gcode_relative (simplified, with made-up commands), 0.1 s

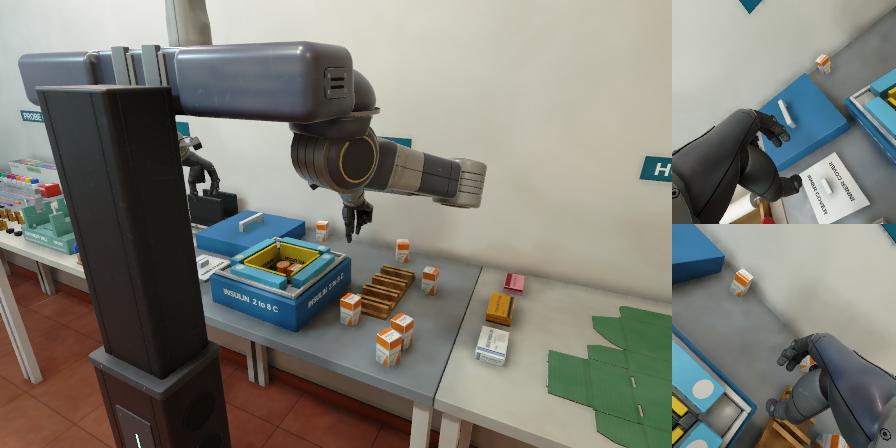R 536 -25 146, 0 0 -100, 98 20 0, 48, tips 15 15 125, 24 78 126, 6 78 125, -10 40 66, -22 39 59. L 383 390 252, 0 0 -100, -100 0 0, 48, tips 15 -15 124, 23 -78 125, 6 -78 125, -10 -40 66, -21 -39 60. Base. Camera -421 -477 589, 82 44 -36, 47 -88 0

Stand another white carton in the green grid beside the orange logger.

T1 G91 G1 X21.1 Y-12.0 Z-0.1 A0.1 B0.0 C2.1 S48.6
T2 G91 G1 X0.0 Y0.0 Z0.0 A0.0 B0.0 C0.0 S48.4
